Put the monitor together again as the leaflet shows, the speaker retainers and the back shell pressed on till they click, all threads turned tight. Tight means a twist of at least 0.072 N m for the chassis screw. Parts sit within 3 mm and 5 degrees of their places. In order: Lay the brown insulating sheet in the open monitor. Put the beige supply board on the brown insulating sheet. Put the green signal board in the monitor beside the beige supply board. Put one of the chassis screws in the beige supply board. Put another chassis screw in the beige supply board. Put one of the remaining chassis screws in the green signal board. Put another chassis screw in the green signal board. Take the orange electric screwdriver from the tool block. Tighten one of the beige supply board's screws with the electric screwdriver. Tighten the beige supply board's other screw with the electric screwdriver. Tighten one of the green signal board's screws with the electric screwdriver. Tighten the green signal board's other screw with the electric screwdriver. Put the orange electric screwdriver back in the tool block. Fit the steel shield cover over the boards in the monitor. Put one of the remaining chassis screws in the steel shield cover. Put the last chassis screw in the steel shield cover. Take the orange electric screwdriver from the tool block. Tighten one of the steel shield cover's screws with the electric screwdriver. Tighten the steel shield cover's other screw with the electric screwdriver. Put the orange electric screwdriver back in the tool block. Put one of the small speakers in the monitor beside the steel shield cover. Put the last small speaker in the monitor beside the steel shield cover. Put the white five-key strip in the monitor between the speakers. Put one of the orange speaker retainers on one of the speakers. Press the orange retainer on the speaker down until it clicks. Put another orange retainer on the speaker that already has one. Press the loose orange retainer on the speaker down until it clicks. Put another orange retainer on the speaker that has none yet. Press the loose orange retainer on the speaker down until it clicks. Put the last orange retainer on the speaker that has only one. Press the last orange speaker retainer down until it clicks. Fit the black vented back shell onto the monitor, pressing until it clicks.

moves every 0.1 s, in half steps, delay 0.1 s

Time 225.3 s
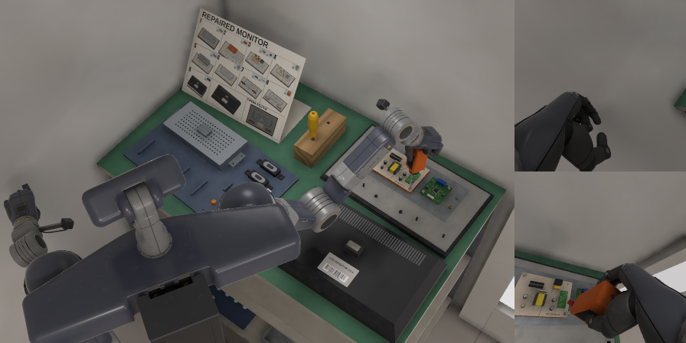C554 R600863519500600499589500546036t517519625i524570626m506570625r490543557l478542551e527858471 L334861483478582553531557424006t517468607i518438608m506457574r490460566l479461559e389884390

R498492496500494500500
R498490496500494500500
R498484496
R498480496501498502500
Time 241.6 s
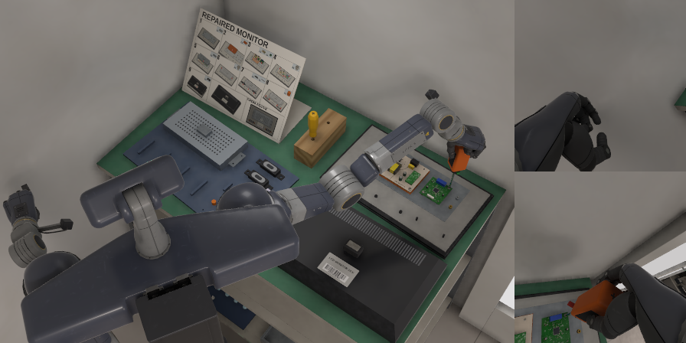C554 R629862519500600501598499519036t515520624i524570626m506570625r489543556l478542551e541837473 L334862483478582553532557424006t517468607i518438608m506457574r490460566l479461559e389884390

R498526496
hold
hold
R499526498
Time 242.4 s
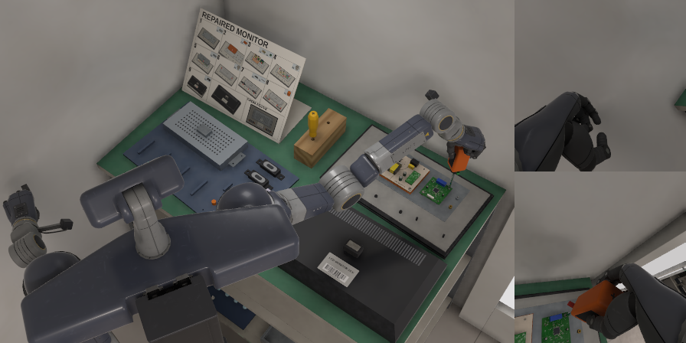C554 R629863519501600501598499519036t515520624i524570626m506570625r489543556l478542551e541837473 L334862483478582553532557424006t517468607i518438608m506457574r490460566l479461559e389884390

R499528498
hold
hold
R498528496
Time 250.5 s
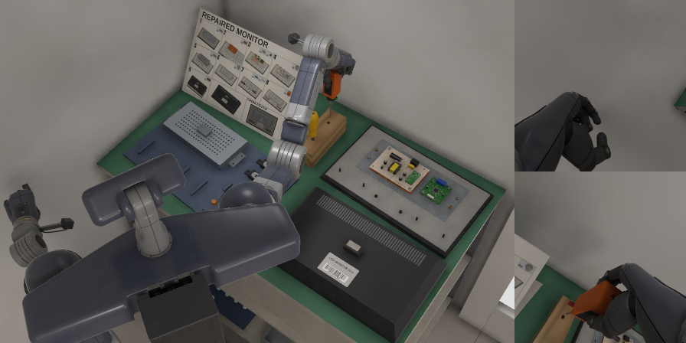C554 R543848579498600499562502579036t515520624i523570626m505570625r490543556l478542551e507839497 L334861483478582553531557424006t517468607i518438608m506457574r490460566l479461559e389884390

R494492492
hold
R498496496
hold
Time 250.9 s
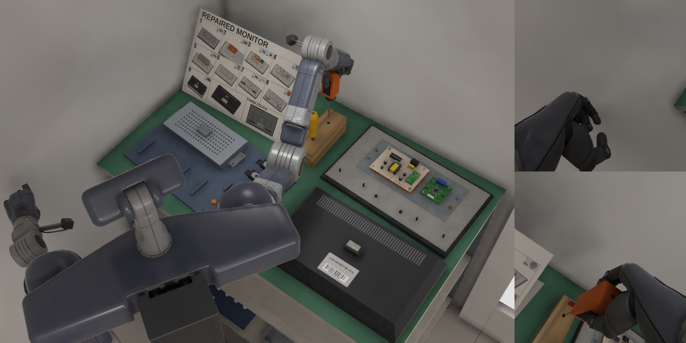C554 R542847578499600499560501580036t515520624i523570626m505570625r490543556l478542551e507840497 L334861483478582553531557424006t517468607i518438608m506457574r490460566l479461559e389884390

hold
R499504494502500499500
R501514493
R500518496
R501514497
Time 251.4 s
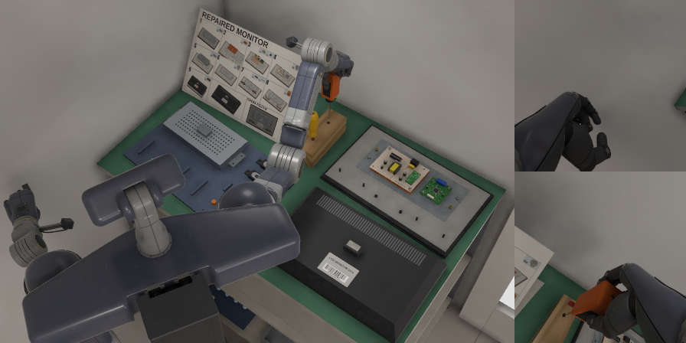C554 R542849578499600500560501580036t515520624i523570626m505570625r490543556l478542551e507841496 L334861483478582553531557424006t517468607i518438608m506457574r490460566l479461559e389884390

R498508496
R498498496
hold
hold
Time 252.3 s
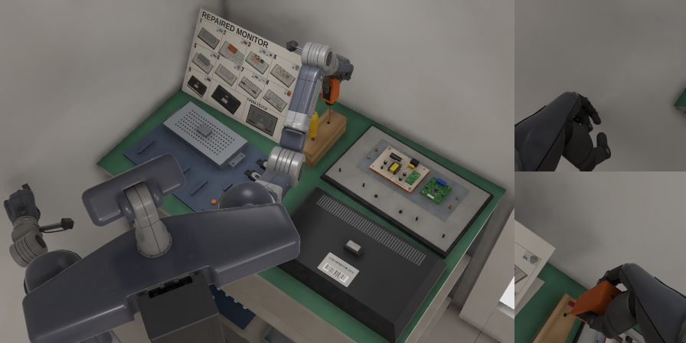C554 R542852578499600500560501580036t515520624i523570626m505570625r490543556l478542551e506843495 L334861483478582553531557424006t517468607i518438608m506457574r490460566l479461559e389884390

R498506496
R498506496
R500506496
R498504496
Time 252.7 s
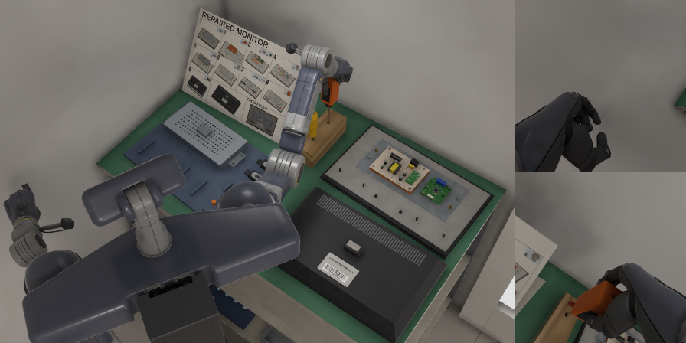C554 R542854578499600500560501580036t515520624i523570626m505570625r490543556l478542551e506844495 L334861483478582553531557424006t517468607i518438608m506457574r490460566l479461559e389884390

R498502496
hold
hold
hold
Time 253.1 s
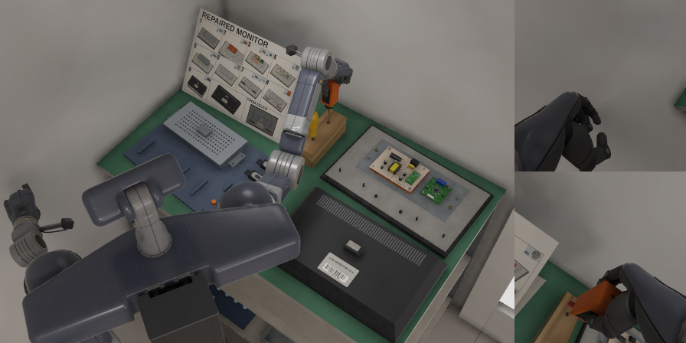C554 R542855578499600500560501580036t515520624i523570626m505570625r490543556l478542551e506845494 L334861483478582553531557424006t517468607i518438608m506457574r490460566l479461559e389884390

R498506496
R499516498
R501522497
R500524496
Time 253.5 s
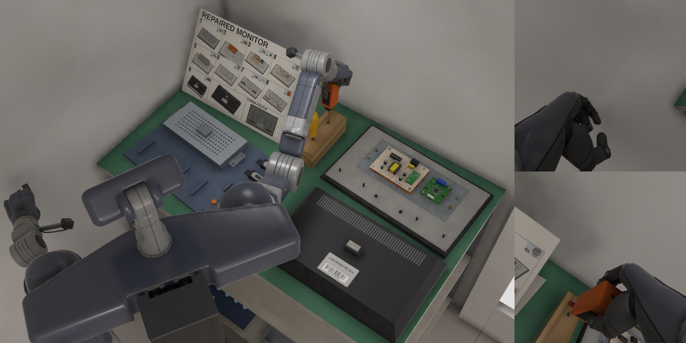C554 R542858578499600500560501580036t515520624i523570626m505570626r490543556l478542551e506846494 L334861483478582553531557424006t517468607i518438608m506457574r490460566l479461559e389884390

R498526496
R498524496502502499500
R498522496
R498518496
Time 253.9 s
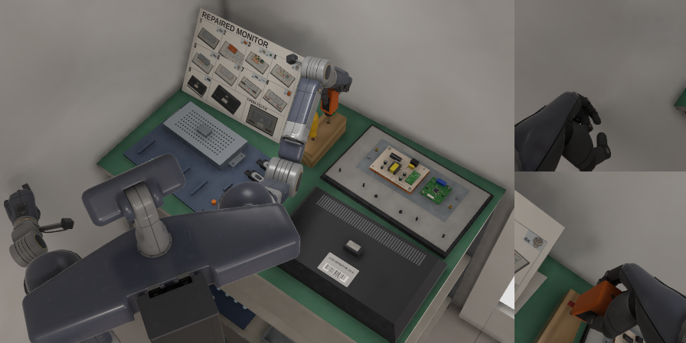C554 R542865578499600500561500579036t515520624i523570626m505570626r490543556l478542551e505850492 L334861483478582553531557424006t517468607i518438608m506457574r490460566l479461559e389884390

R499514498
R499510498
hold
hold
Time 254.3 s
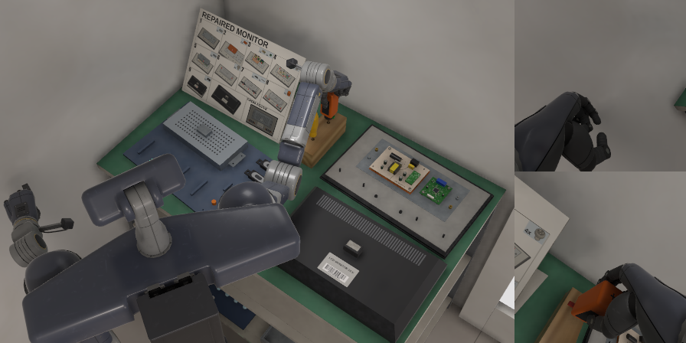C554 R542868578499600500561500579036t515520624i523570626m505570626r490543556l478542551e504852491 L334861483478582553531557424006t517468607i518438608m506457574r490460566l479461559e389884390

hold
R500498496t501532490i498483495m500485495
Rt500511498i499494499m500495499
Rt500499500i500501500m500501500
Rt500498500i500502500m500502500
Rt500497500i500503500m500503500
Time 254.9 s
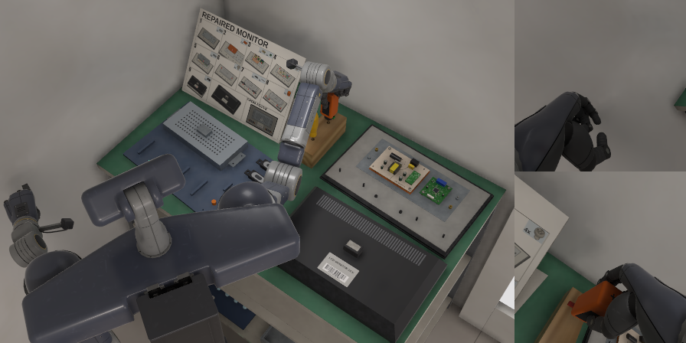C554 R542868578499600500561500579038t514518625i523571626m506571626r490543556l478542551e504852491 L334861483478582553531557424006t517468607i518438608m506457574r490460566l479461559e389884390

Rt500497500i500504500m500504500
Rt500491499i500511499m500511499r500500503l501498502
Rt501490499i500513499m500513499r500499504l500499503
R499498498t501493500i500510500r500498507l501498506
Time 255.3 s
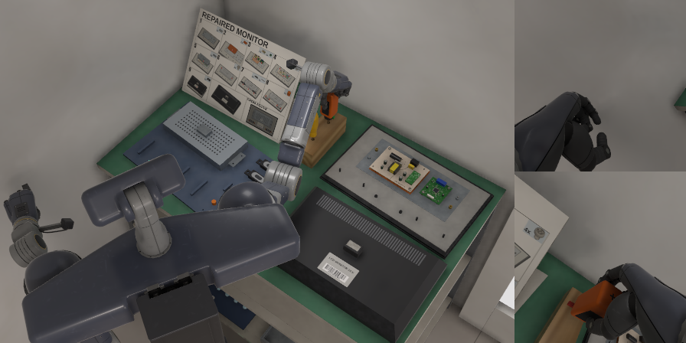C554 R542868578499600500561500579048t514514624i523577626m506577626r490543556l478542551e504852490 L334861483478582553531557424006t517468607i518438608m506457574r490460566l479461559e389884390

Rm501504500r500499504l500499503
Rr500501504l501498503
Rt500501500r500500502l501499503
R498496496r500500502
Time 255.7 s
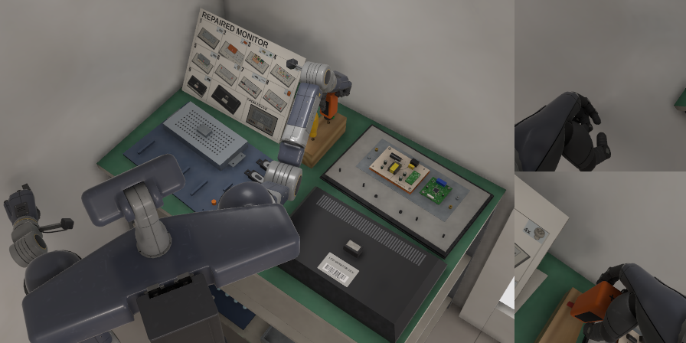C554 R542869578499600500561500579065t515506624i523587626m506586625r490541563l478539556e504852491 L334861483478582553531557424006t517468607i518438608m506457574r490460566l479461559e389884390

R498482496
R498466496r500499501
R499450498r500499501
R496442497t500505500i500497500m500496500r500499501
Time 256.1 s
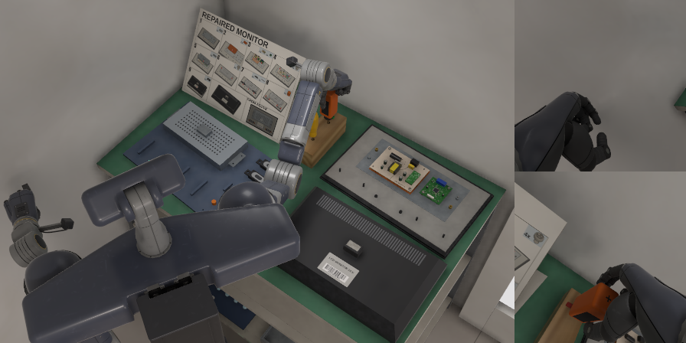C554 R542865578499600500561500579064t515507624i523587626m507586625r490541565l479539559e505851491 L334861483478582553531557424006t517468607i518438608m506457574r490460566l479461559e389884390

R485442496i500490500m500495500
R470446497t500505500m500495500
R441458497t500505500i500496500m500495500
R414472497i500498500m500495500
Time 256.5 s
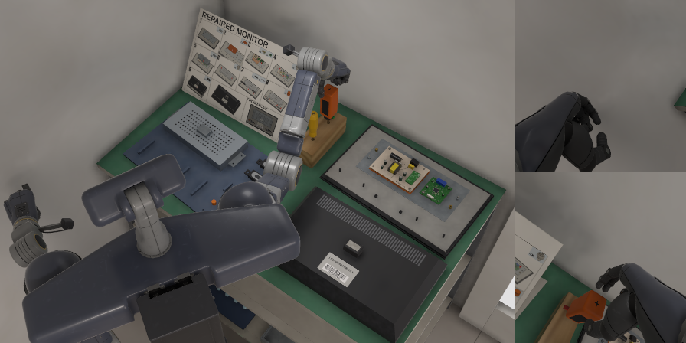C554 R539854578499600501561500579054t515512624i523579626m507582625r490540566l479539559e504846495 L334861483478582553531557424006t517468607i518438608m506457574r490460566l479461559e389884390

R400480495499502498500t500504500
R395484495i500497500m500499500e461504506
R395488495500502500500t500510499i500494499m500496499r500500498l500501499e461502506
R396490497t500502500i500498500m500498500r500500501l500501500
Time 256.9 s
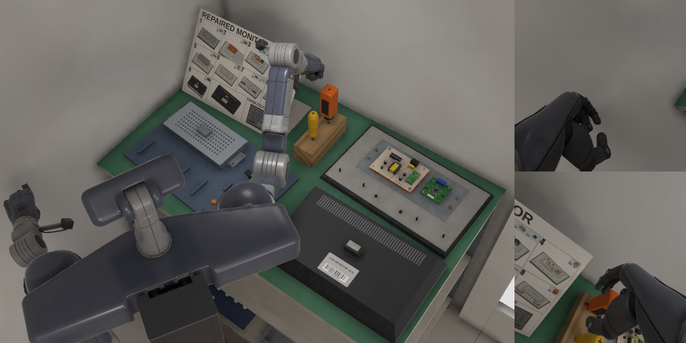C554 R519849578500600501562499579046t515516624i523577626m507577625r490540566l479539559e496847496 L334861483478582553532557424006t517468607i518438608m506457574r490460566l479461559e389884390

R394492498498502501500t500499500i500501500m500499500r500500501l500500501
R394496498
R394500498500502500500m500501500
R395506495500502500500
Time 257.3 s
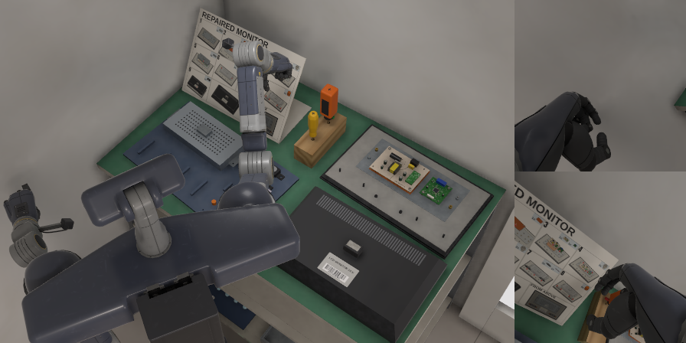C554 R496848577500600500563500578043t515518624i523575626m507575625r490540566l479539560e486846497 L334861483478582553532557424006t517468607i518438608m506457574r490460566l479461559e389884390

R398518496500502500500
R403532496500502500500
R410548497500502500500
R417560498500502500500
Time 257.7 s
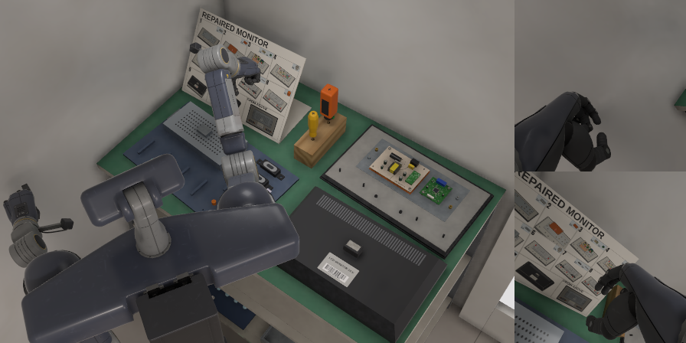C554 R474852577501600500564499577044t515517624i523576626m507576625r490540566l479539560e475847496 L334861483478582553532557424006t517468607i518438608m506457574r490460566l479461559e389884390

R426570498500502500500
R430576498501502502500
R434580496501502502500
R437580497
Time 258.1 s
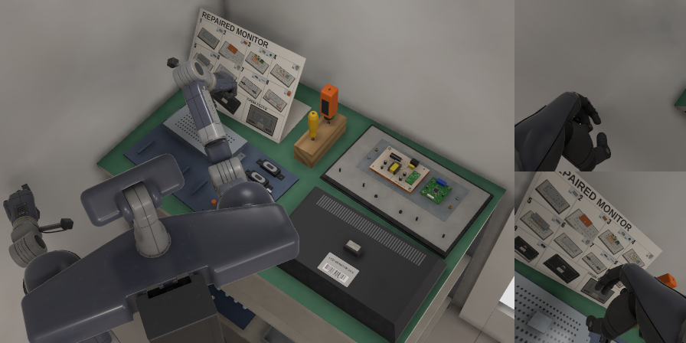C554 R457867577500600500566500576044t515517624i523576626m507576625r490540566l479539560e468851492 L334861483478582553532557424006t517468607i518438608m506457574r490460566l479461559e389884390

R441576497500502500500
R448570498
R468554498
R488538497
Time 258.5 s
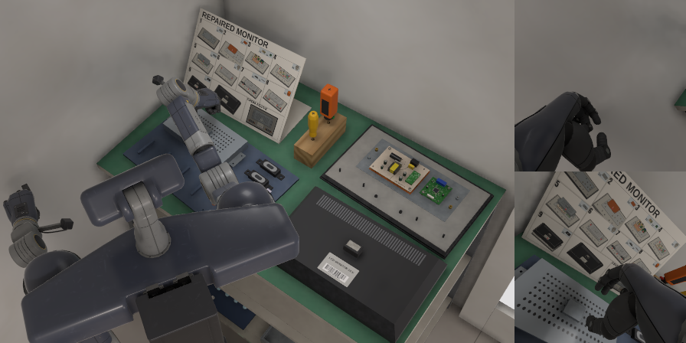C554 R444884577501600500567500575044t515517624i523576626m507576625r490540566l479539560e462852489 L334861483478582553532557424006t517468607i518438608m506457574r490460566l479461559e389884390

R499520498
hold
hold
hold
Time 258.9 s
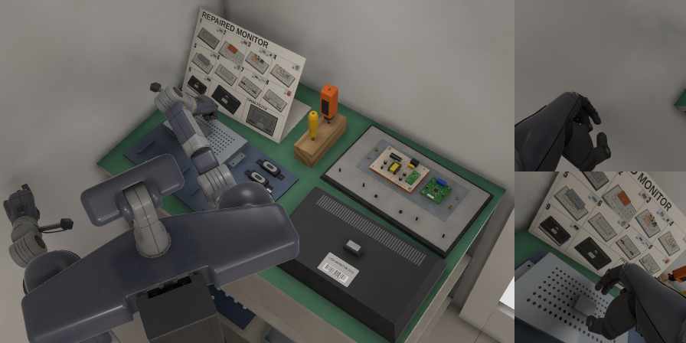C554 R442890577501600500567500575044t515517624i523576626m507576625r490540566l479539560e462853488 L334861483478582553532557424006t517468607i518438608m506457574r490460566l479461559e389884389

hold
hold
R504498498
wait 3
R500514500
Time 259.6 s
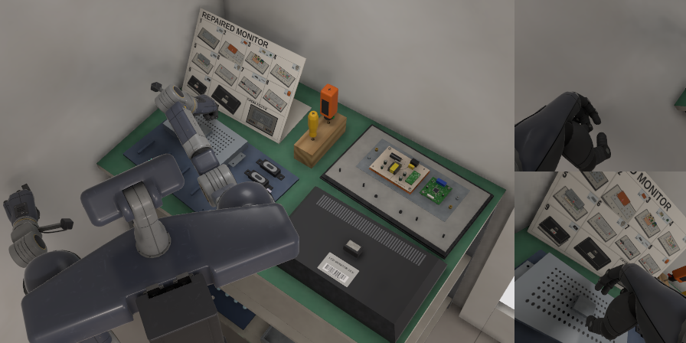C554 R442889577500600500567500575044t515517624i523576626m507576625r490540566l479539560e462853488 L334861483478582553532557424006t517468607i518438608m506457574r490460566l479461559e389884390

R500528500500502500500
R499534498
R499532498
R501530497
